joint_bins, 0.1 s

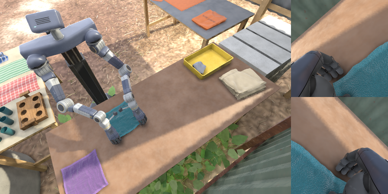R joints -3 53 -49 45 15 -54 37, 668 0 819, 3 0 -100, 99 12 3, 45, tips 15 17 124, 21 76 125, 4 77 125, -13 77 122, -28 79 109. L joints 30 44 -56 65 19 -58 27, 646 211 817, 2 0 -100, -100 -7 -2, 44, tips 15 -17 124, 21 -76 126, 4 -77 125, -13 -77 122, -28 -79 109. Torso joints 597. Base. Camera 1148 82 1959, -50 22 -84, 52 85 -9

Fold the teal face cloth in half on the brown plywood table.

128 128 128 128 128 128 128 119 128 128 128 128 128 128 128 128 128 128 128 128 128 128 128 128 128 128 127 128 129 128 117 128 128 128 128 128 128 128 128 128 128 128 128 128 128 128 128 128 128 128
